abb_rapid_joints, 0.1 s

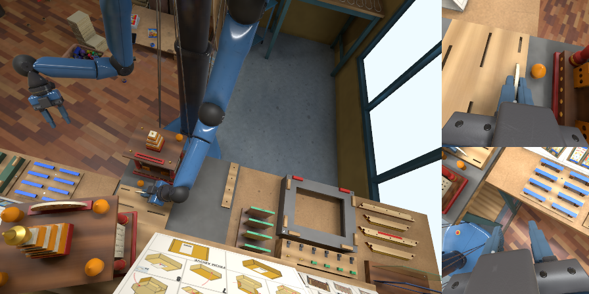R joints 50 2 111 37 -108 -76, 408 -403 986, 44 37 -82, 64 -77 0, 44. L joints -8 28 40 48 -69 -100, 564 -13 832, 1 -71 -71, -100 -1 0, 8. Torso joints 778. Base. Camera 767 244 1822, -47 1 -89, -22 97 13
T_ROB_R: MoveAbsJ [49.6,1.6,111.2,37.1,-108.4,-75.9], vmax, fine, tool0;
T_ROB_R: g_MoveTo 43.8;
T_ROB_L: MoveAbsJ [-8.4,28.5,40.1,48.5,-69.0,-99.7], vmax, fine, tool0;
T_ROB_L: g_MoveTo 8.2;
Set_torso [777.5];
Set_base [0.0,0.0,0.0];

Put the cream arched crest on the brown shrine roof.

T_ROB_L: MoveAbsJ [-8.4,28.1,41.3,48.3,-69.5,-99.1], vmax, fine, tool0;
T_ROB_L: g_MoveTo 0.4;
